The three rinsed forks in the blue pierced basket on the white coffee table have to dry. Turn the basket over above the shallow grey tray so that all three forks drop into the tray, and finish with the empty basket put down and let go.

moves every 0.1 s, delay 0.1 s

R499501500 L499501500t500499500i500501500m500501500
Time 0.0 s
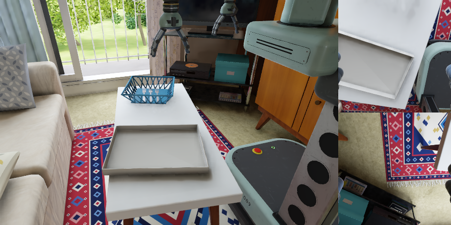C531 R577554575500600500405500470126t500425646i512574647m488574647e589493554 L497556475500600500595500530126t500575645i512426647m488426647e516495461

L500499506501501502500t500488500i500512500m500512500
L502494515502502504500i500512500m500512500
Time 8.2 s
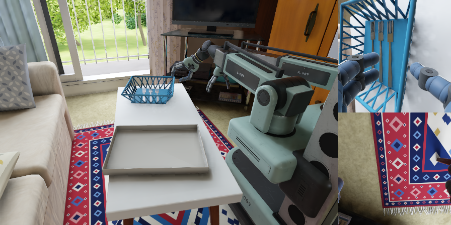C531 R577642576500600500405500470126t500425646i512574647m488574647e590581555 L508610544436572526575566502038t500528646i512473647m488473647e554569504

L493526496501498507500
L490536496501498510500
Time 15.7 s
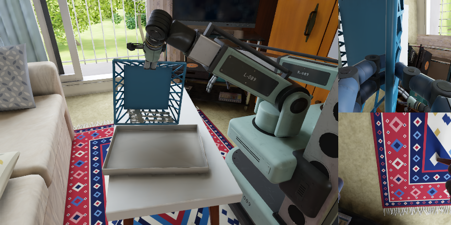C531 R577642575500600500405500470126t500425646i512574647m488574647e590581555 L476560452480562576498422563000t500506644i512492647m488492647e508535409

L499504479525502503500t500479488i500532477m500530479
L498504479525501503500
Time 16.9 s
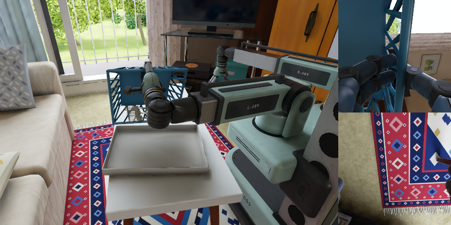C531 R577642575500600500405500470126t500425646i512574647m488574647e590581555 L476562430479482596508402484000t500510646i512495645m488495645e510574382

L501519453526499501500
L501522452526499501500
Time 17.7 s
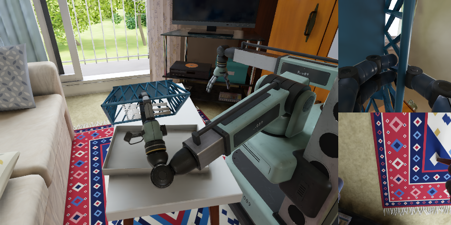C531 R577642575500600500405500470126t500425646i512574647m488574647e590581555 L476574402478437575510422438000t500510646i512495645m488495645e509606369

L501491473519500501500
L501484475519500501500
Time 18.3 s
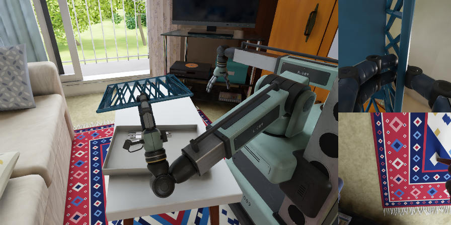C531 R577642575500600500405500470126t500425646i512574647m488574647e590581555 L477568389478418553511444418000t500510646i512495644m488495645e509612368

L500488485516500501500
L500491489513500501500t500470482i500525484m500525485
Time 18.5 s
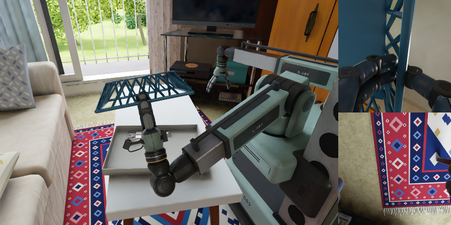C531 R577642575500600500405500470126t500425646i512574647m488574647e590581555 L477565386478414545511452413000t500510646i512495644m488495645e509612369

hold
L499498497
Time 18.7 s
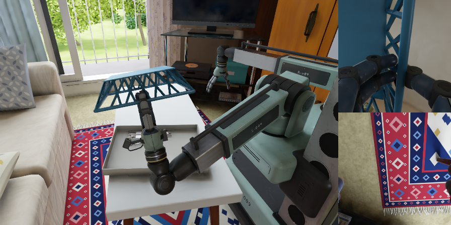C531 R577642575500600500405500470126t500425646i512574647m488574647e590581555 L477563384479411539511458410000t500510646i512495644m488495645e509612371

L499500499502500500500
L499501500502500500500
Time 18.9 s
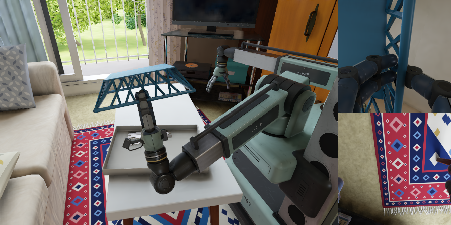C531 R577642575500600500405500470126t500425646i512574647m488574647e590581555 L477563384479410538511459409000t500510646i512495644m488495645e509612372

hold
hold
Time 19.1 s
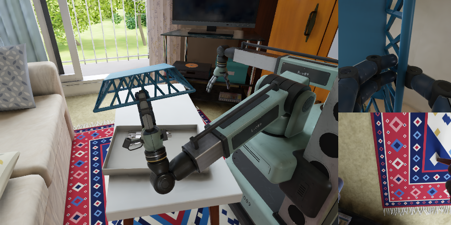C531 R577642575500600500405500470126t500425646i512574647m488574647e590581555 L477563383479410537511460409000t500510646i512495644m488495645e509612372

hold
Lt500470481i500524485m500524486
hold
L500500500
L500500501
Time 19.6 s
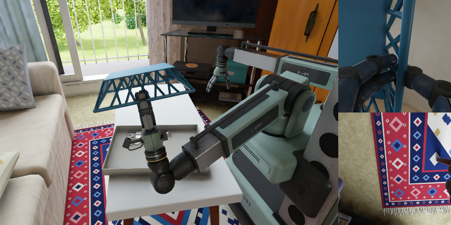C531 R577642575500600500405500470126t500425646i512574647m488574647e590581555 L477563384479410537511460409000t500510646i512495644m488495645e509612372

hold
hold
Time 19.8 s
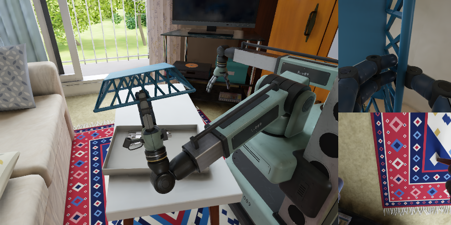C531 R577642575500600500405500470126t500425646i512574647m488574647e590581555 L477563384479410537511460409000t500510646i512495644m488495645e509612372

hold
L498505508497500500500
L498510517492500500500
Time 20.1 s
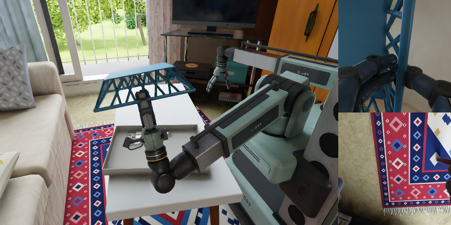C531 R577642575500600500405500470126t500425646i512574647m488574647e590581555 L477563384479410537511460409000t500510646i512495644m488495645e509612372

L496517532484500499500t500469480i500524486
L496522543479500499500
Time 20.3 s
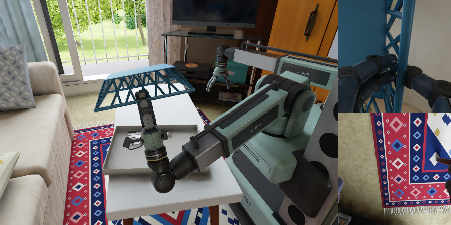C531 R577642575500600500405500470126t500425646i512574647m488574647e590581555 L477564386479411540511457410000t500510646i512495644m488495645e509612372

L495522552475501499500
L495516556473502499500
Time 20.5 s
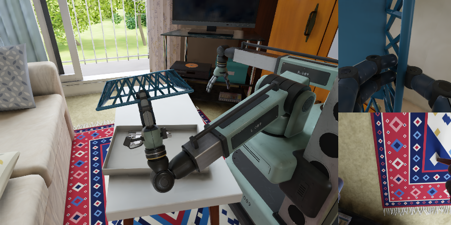C531 R577642575500600500405500470126t500425646i512574647m488574647e590581555 L477567392478416550511447416000t500509646i512495645m488494645e509612373

L495500559473503499500
L496484559472503499500
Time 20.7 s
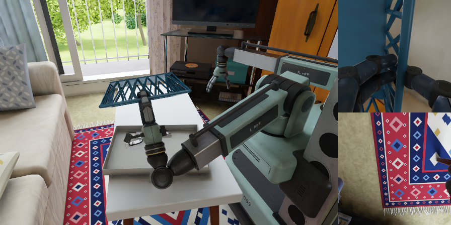C531 R577642575500600500405500470126t500425646i512574647m488574647e590581555 L476570401479424562510436424000t500509646i512495645m488494645e509610374

L497476560473503500500
L497476561473503500500
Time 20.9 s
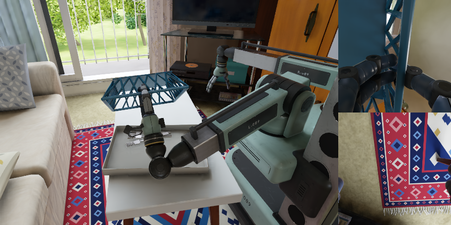C531 R577642575500600500405500470126t500425646i512574647m488574647e590581555 L475569411480435573509425435000t500509646i512495645m488494645e508604377

L497482561473504501500
L497486562473504501500
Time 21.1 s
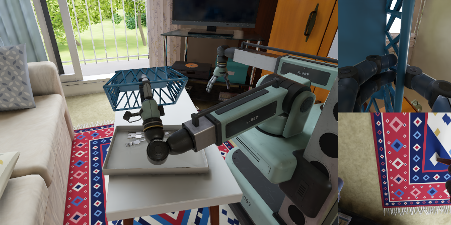C531 R577642575500600500405500470126t500425646i512574647m488574647e590581555 L475565421481447583508415447000t500509646i512495645m488494645e508595381

L498491562473505501500
L498494562473505501500i500523487m500523487
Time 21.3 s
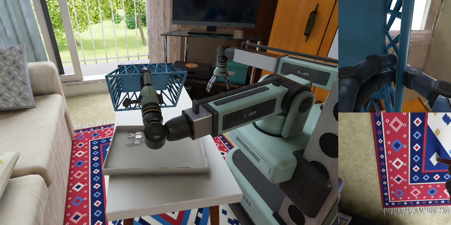C531 R577642575500600500405500470126t500425646i512574647m488574647e590581555 L475562431484460590507408461000t500509646i512495645m488494645e506587385

L499496562473506501500
L499496562474506501500
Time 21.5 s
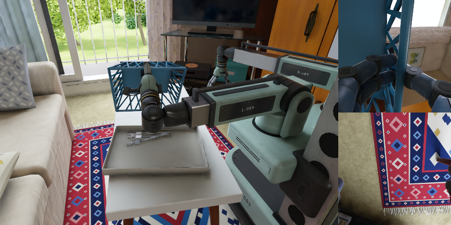C531 R577642575500600500405500470126t500425646i512574647m488574647e590581555 L475562442487474596507403475000t500509646i512495645m488494645e505579390

L500496562474507501500
L500496561474507501500
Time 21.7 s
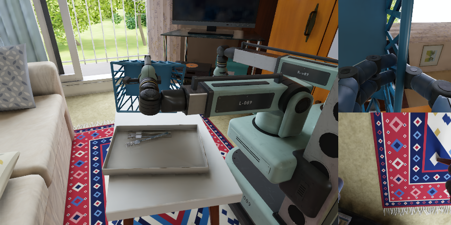C531 R577642575500600500405500470126t500425646i512574647m488574647e590581555 L475561452490489599507401490000t500509646i512495645m488494645e503572397

L500496560474508501500
L501496559474508501500t500469479
